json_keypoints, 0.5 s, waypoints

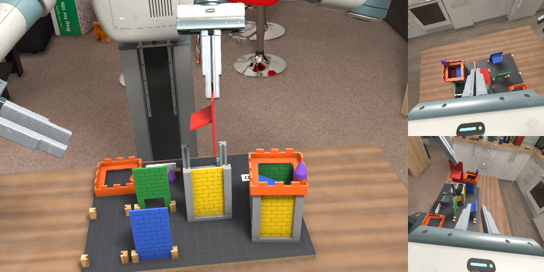R 715 -122 300, 2 82 -57, 100 -2 0, 30. L 592 147 306, 59 -5 -81, -8 -100 0, 3. Camera 1378 104 753, -82 2 -57, 6 100 -5
{"right": {"points": [713.1, -220.4, 369.0, 689.8, -121.5, 300.4, 739.9, -122.5, 300.3]}, "left": {"points": [521.6, 152.7, 402.7, 591.1, 135.3, 305.8, 592.9, 158.1, 305.7]}}

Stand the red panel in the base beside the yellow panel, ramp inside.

{"right": {"points": [712.8, -220.7, 368.4, 689.6, -121.8, 299.8, 739.7, -122.7, 299.7]}, "left": {"points": [519.8, 167.8, 400.2, 590.3, 158.5, 303.0, 590.0, 178.6, 303.0]}}
